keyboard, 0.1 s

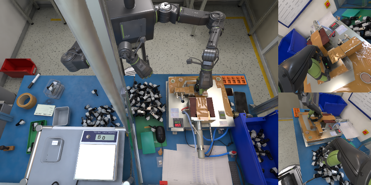R 24 789 491, 12 94 31, 71 13 -69, 6, tips 15 32 125, 15 62 126, 6 43 75, -10 40 66, -21 39 59. L 336 880 421, 1 100 2, 1 -2 100, 31, tips 15 -14 112, 17 -75 108, 6 -44 71, -10 -41 63, -22 -39 57. Base. Camera 1014, -3 91 41, 100 3 0

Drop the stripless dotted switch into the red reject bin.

R> a23 r2 s2 k1 q3 j1 L> r4 x15 thumb 0 -2 -1
